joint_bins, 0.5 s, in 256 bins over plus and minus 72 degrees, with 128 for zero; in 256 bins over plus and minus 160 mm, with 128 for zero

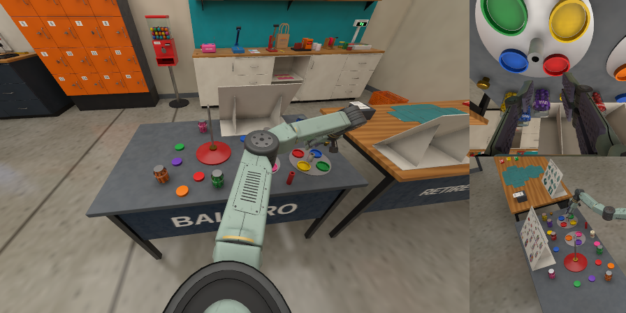R joints 13 94 89 64 117 87 102, 806 -457 874, 51 2 -86, -2 100 1, 42. Torso joints 619. Base. Camera 239 -9 1355, 73 -8 -68, -11 -99 0

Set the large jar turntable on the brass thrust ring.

132 126 130 123 129 125 129 89 128 128 128 128
